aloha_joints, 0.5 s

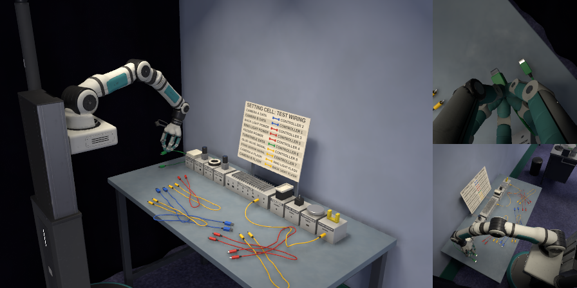R joints -18 71 62 10 69 18, 597 216 941, -41 4 -91, 91 -9 -41, 4, tips 0 -9 145, 10 -3 146, 7 8 146, -7 8 146, -10 -4 146. Torso joints 878. Base. Camera -516 -1625 1748, 59 73 -34, 78 -62 0
[-0.309, 1.242, 1.084, 0.177, 1.206, 0.312, 0.03, 0.000, -0.009, 0.145, 0.010, -0.003, 0.146, 0.007, 0.008, 0.146, -0.007, 0.008, 0.146, -0.010, -0.004, 0.146, 0.878, 0.000, 0.000, 0.000]

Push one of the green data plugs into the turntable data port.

[-0.310, 1.386, 0.971, 0.179, 1.176, 0.307, 0.00, 0.000, -0.003, 0.141, -0.003, 0.001, 0.138, -0.002, -0.003, 0.138, 0.002, -0.002, 0.138, 0.003, 0.001, 0.138, 0.878, 0.000, 0.000, 0.000]
